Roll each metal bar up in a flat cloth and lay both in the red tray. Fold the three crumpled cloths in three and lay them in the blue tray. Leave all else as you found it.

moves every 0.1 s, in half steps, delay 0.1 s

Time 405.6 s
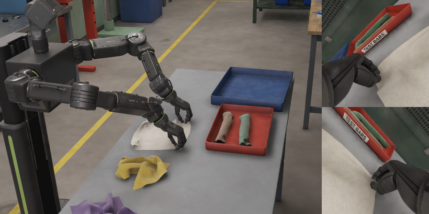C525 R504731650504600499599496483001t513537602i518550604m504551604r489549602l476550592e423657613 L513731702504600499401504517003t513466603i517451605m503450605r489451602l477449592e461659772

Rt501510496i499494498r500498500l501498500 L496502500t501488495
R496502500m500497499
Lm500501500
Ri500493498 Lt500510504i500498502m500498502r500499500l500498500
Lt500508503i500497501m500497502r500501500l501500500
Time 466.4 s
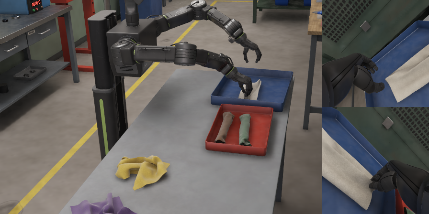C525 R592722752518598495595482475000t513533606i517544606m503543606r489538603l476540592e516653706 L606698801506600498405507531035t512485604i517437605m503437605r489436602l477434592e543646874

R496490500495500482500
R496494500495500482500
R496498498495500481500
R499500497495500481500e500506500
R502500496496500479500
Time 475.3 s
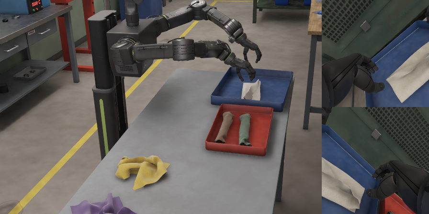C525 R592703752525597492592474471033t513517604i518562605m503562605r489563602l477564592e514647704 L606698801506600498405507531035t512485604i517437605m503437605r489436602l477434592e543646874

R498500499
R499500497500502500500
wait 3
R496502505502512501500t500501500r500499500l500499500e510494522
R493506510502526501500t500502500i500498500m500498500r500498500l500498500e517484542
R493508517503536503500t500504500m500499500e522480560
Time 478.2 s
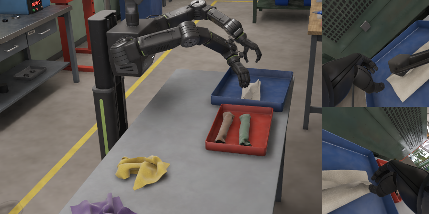C525 R590714758509598484546482413012t513529603i518553605m503555605r489555602l476557592e521642743 L607698802506600498405507532035t512485604i517437605m503437605r489436602l477434592e542646875

R496512498t500498501 L507482555500512500500e479500534
R497516497500498500500e504522495 L507482555500512500500e478500536
R499522497e507528494 L507482555500512500500e475498533
R498532499e506536496 L509482554500512500500
R498538499e505538498 L506486546500510500500
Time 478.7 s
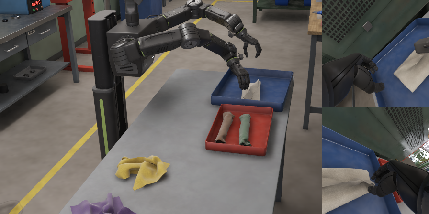C525 R590717758509598484547482414017t513524605i518554606m503554605r489555602l476557592e522644742 L609695813507600497408507539035t512485604i517437605m503437605r489436602l477434592e537646883

R496544498e506542501 L503490529
R496540498e504536502
R496534498e502532501
R496524498
R496520498
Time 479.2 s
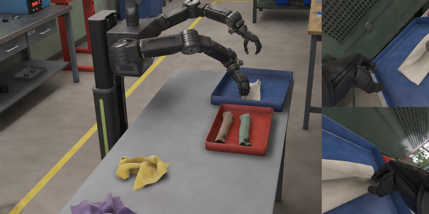C525 R590725758509598484547482414017t513525605i518554606m503554605r489555602l476557592e523651742 L610693819506600497410507543035t512485604i517437605m503437605r489436602l477434592e535646886

R496514498
R498512499
hold
hold
R496500498
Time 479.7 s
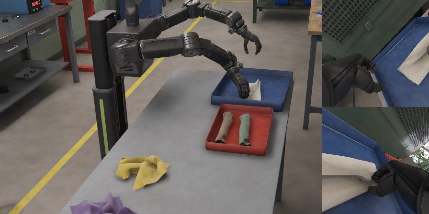C525 R590729758509598484547482414017t513525605i518554606m503554605r489555602l476557592e523654742 L610693819506600497410507543035t512485604i517437605m503437605r489436602l477434592e535646886

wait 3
R496502498
Rt500499500
R496504498
R499504497t499497500i500501500m500501500r500501500l500501500
R500504496502492501500e501508487
R500504496504486502500t499495500i500503500m500502500r500502500l500502500e503508477
R500504496506480502500t500495500i500503499m500502500r500502500
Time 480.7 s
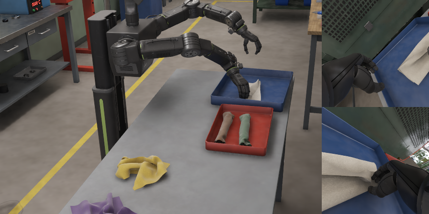C525 R590729758509598485549482415018t513525604i518555606m503555605r489556602l476558592e523655742 L610693819506600497410507543035t512485604i517437605m503437605r489436602l477434592e535646886

R502504496505480504500t500494500i500504499m500503500r500502500l500502500
R502504496505480504500t499493501i500505500m500503500r500503500l500502500e500508470
R503504497505482504500t499492501i500506500m500504500r500503500l500503500 L498500499
R503504497506484502500t499491501r500503500e498514469
R502504496506484502500t499490500i500504500m500504500r500503500l501504500
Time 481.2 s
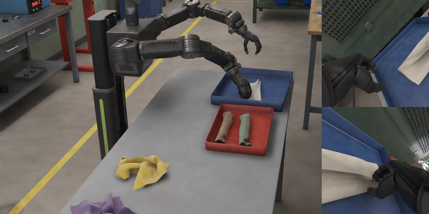C525 R591729758508599489560486421026t513521604i518561605m503559605r489559602l476561592e523654735 L610693819506600497410507543035t512485604i517437605m503437605r489436602l477434592e535646886

R502504494504486502500t500490500i500501500m500504500e499516473
R502504496503486503500t500489500i500501500m500506500r500503500l500503500
R503502497503488503500t500490501e499516482
R503502497503488503500t500489501i500502501m500506501r500504500l500503500
R502504496504490502500m500505501e498518480
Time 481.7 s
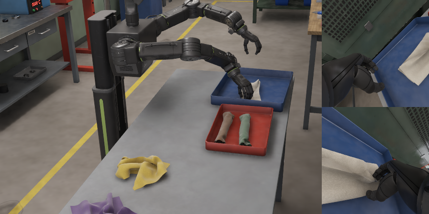C525 R592729757507599492567490427039t512513604i518563605m503564605r489563602l477565592e523656730 L610693819506600497410507543035t512485604i517437605m503437605r489436602l477434592e535646886

R502504496502490501500t500492500i500503500m500506500r500503500l500504500
R502504496502492501500e499524482
R502504496502492501500t500493500i500503500m500505500r500503500l500503500e499520487
R502504496502492501500m500504500e499520487
R502504496502492501500t500494500i500503500m500505500r500504500l500503500e498518488 Le503504497
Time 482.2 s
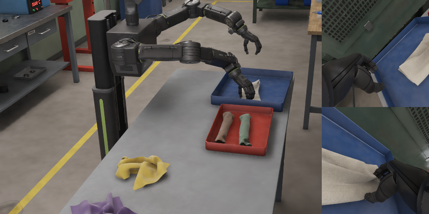C525 R593729757506600495572492431050t512507604i518567605m503570605r489568602l477570592e522659726 L610693819506600497410507543035t512485604i517437605m503437605r489436602l477434592e535646886

R502504496502492501500
R503504499502492501500t500495500i500503500m500504500r500503500l500503500
R502504496t500497500m500499500
R502504496500494500500t500496500i500504500m500499500r501503500l500503499
R502504496499494502500t500497500
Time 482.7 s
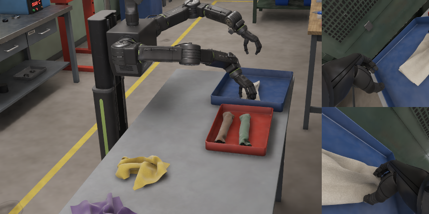C525 R594729756505600496575494434058t513502604i518571605m503575605r489572602l477574592e522660724 L610693819506600497410507543035t512485604i517437605m503437605r489436602l477434592e535646886

R503504497499494502500t500498500
Rt499500500i500499500r500499500l500501500
Rt500508500i500496500m500498500r500494500l500496499
Rt500515500i500493500m500497500
Rt501517500i500493500m500496500
